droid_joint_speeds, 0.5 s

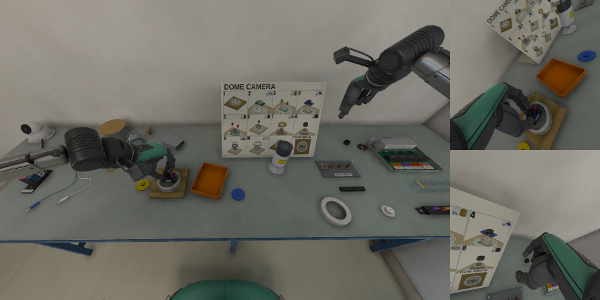R joints 81 61 -51 94 48 -86 53, 632 -387 903, 1 0 -100, 87 -49 1, 20, tips 14 23 125, 15 70 126, 6 44 74, -10 41 66, -21 39 59. L joints 98 77 -97 131 60 -49 34, 473 192 782, 0 1 -100, -87 49 0, 20, tips 15 -29 124, 24 -64 125, 7 -64 125, -10 -40 66, -22 -39 59. Torso joints 143. Base. Head 0 32. Camera 202 0 1178, 68 0 -74, 0 -100 0

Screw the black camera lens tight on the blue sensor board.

[0.00, 0.00, 0.00, 0.00, 0.00, 0.00, 0.00, 0.80, 0.000, 0.000, 0.000, 0.000, 0.000, 0.000, 0.000, 0.000, 0.000, 0.000, 0.000, 0.000, 0.000, 0.000, 0.000, -0.07, -0.63, 0.07, 0.01, -0.50, -1.48, 2.24, 0.79, 0.000, 0.000, 0.000, 0.000, 0.000, 0.000, 0.000, 0.000, 0.000, 0.000, 0.000, 0.000, 0.000, 0.000, 0.000, 0.000, 0.000, 0.000, 0.000, 0.00, 0.00]
